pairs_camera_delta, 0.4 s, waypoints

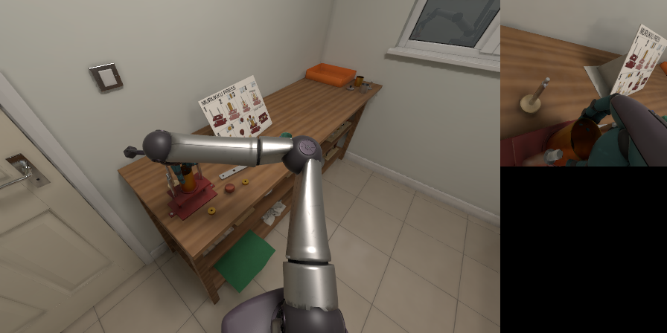R -232 26 703, 1 73 68, -1 -68 73, 48, tips 15 15 124, 24 78 125, 6 77 125, -10 42 56, -22 42 51. Base. Camera 650, 0 -73 -68

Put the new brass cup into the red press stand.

position x=+1 y=+5 z=+5 grip=-15 thumb thumb_x=+3 thumb_y=+33 thumb_z=-8 index index_x=-2 index_y=-16 index_z=-3 middle middle_x=+1 middle_y=-16 middle_z=-4 ring ring_x=+0 ring_y=+0 ring_z=+0 little little_x=+0 little_y=+0 little_z=+0 | base forward=+0 left=+0 turn_left=+0.0
